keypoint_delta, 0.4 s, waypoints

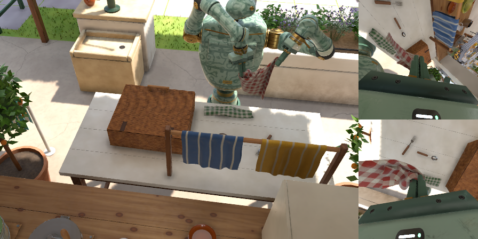R 313 1054 1298, 17 97 -17, -93 11 -34, 2. L 467 966 1266, -53 81 -27, -57 -57 -59, 2. Base. Camera 1474, 0 73 68, 100 0 0

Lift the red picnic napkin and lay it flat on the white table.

R490493507539496515472504481 L500500500497497497503503503 B500500500
